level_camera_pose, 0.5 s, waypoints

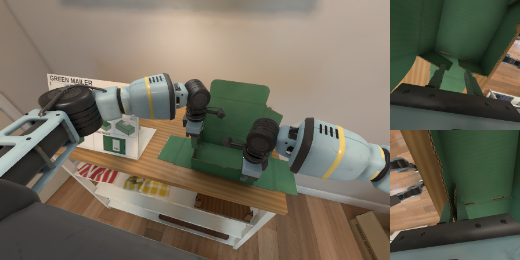R 173 489 273, -1 100 1, 29 0 96, 9. L 3 448 405, -1 100 1, -20 1 -98, 45. Base. Head 15 44. Camera 532, 0 69 72, 100 0 0
R543622318499600501529500596009 L501612351499600501480501402045 B500500500 E500500

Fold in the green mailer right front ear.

R543623318499600500527501596016 L501614352499600500480499402046
